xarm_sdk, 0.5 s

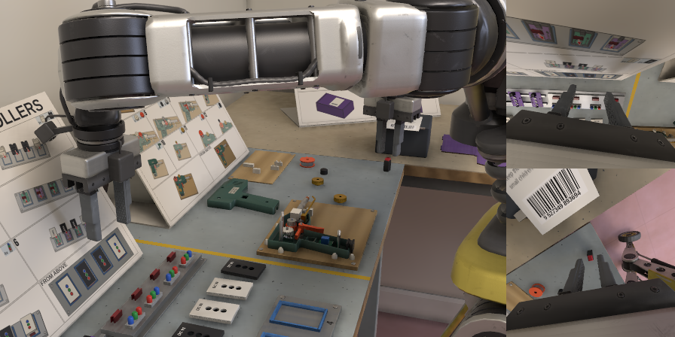R 327 -384 53, 0 0 -100, -100 2 0, 25. L 475 278 100, 0 0 -100, 11 -99 0, 52. Base. Camera -163 810 495, 54 -76 -36, -82 -58 -1
right.set_servo_cartesian([326.6, -384.2, 52.7, 179.8, 0.0, -91.1])
right.set_gripper_position(194)
left.set_servo_cartesian([474.6, 278.3, 99.8, 180.0, 0.1, 6.2])
left.set_gripper_position(406)
base.move(0.0, 0.0, 0.0)

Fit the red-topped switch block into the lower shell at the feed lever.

right.set_servo_cartesian([327.3, -384.4, 34.2, 180.3, -0.3, -90.1])
left.set_servo_cartesian([474.6, 278.2, 100.1, 180.0, 0.1, 6.2])
base.move(-0.2, 0.0, 0.0)
